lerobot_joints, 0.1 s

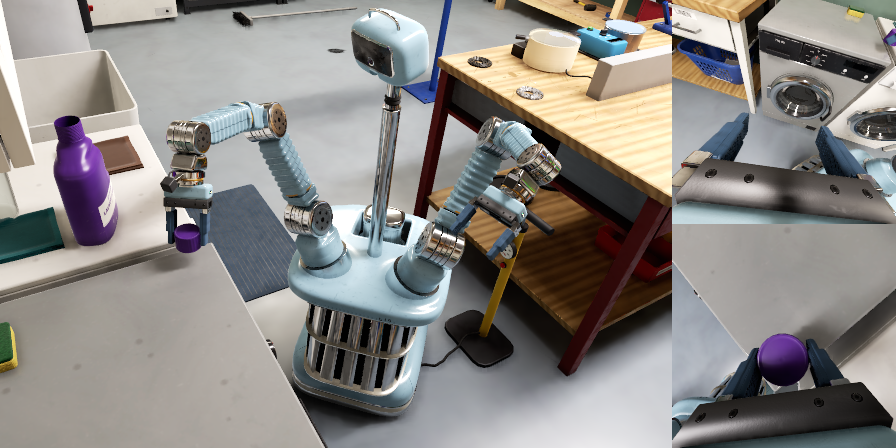R joints 18 -1 17 76 -11 77 159, 509 -355 62, 45 11 -89, 24 -97 0, 61. L joints 4 -36 -2 108 18 67 129, 347 255 102, 65 -46 -60, -58 -81 -1, 94. Torso joints 247. Camera 1284 164 845, -76 -18 -63, -27 96 6
{"right_j1.pos": 18.3, "right_j2.pos": -1.0, "right_j3.pos": 16.9, "right_j4.pos": 75.6, "right_j5.pos": -11.2, "right_j6.pos": 77.0, "right_j7.pos": 159.4, "right_grip.pos": 64, "left_j1.pos": 3.9, "left_j2.pos": -35.6, "left_j3.pos": -2.3, "left_j4.pos": 108.1, "left_j5.pos": 18.3, "left_j6.pos": 66.8, "left_j7.pos": 128.7, "left_grip.pos": 100, "t1.pos": 246.6}

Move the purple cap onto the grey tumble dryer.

{"right_j1.pos": 16.4, "right_j2.pos": 2.0, "right_j3.pos": 18.2, "right_j4.pos": 76.9, "right_j5.pos": -12.0, "right_j6.pos": 74.2, "right_j7.pos": 159.2, "right_grip.pos": 54, "left_j1.pos": 3.9, "left_j2.pos": -35.6, "left_j3.pos": -2.2, "left_j4.pos": 108.1, "left_j5.pos": 18.2, "left_j6.pos": 66.8, "left_j7.pos": 128.7, "left_grip.pos": 100, "t1.pos": 246.6}
